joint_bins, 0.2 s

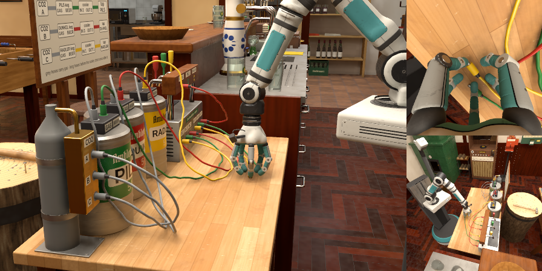R joints -25 35 121 15 25 72, 438 211 22, -6 10 -99, 49 -86 -11, 48, tips 0 -32 147, 31 -10 147, 19 26 147, -19 26 147, -31 -10 147. Torso joints 632. Base. Camera -279 1492 547, 56 -79 -27, -82 -58 0

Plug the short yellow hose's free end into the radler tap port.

128 131 127 129 126 127 78 128 128 128 128 128 128 128 128 128 128 128 128 128 128 128 128 128 128 128
